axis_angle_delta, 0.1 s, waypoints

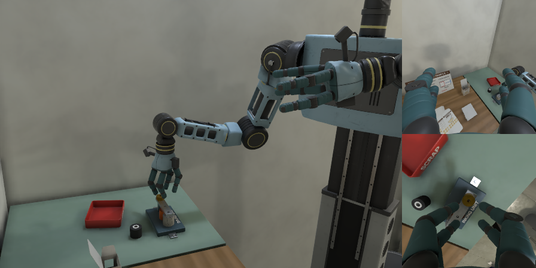R 315 -477 99, 0 0 -100, -99 -11 0, 33, tips 19 -25 131, 19 25 131, -19 25 131, -19 -25 131. L 440 -22 512, 54 -81 -22, -83 -56 3, 112, tips 19 66 131, 19 -66 131, -19 -66 131, -19 66 131. Camera 1020 292 620, -72 -63 -30, -67 74 4

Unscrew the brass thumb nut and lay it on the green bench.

right position: 0.0 0.1 -0.9; rotation: -0.28 -0.58 0.77 0.8; gripper: 3.4; thumb: 0.0 0.0 0.0; index: 0.0 0.0 -0.1; middle: 0.0 0.0 -0.1; ring: 0.0 -0.1 -0.1
left position: 0.0 0.0 0.0; rotation: 0.05 -0.04 -1.00 0.2
